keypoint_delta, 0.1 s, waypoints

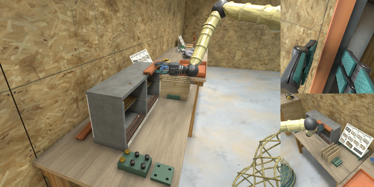R 116 298 1080, -95 -1 33, -1 100 1, 46. Base. Camera 632, -1 42 91, 100 1 0

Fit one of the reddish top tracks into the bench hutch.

R497498502499542499500462498 B500500500
